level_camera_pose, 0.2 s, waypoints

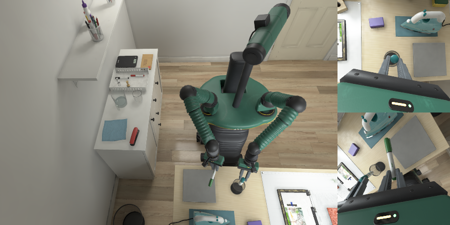R 200 1317 460, 16 98 -13, -86 20 46, 16. L 374 1374 411, -10 93 -35, -96 0 29, 24. Base. Camera 1544, -6 83 56, 100 7 0
R550829365516598487414520546016 L593843353490593465404500529024 B500500500

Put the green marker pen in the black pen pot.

R550829365520598491418521552001 L593849351490593465404500529000
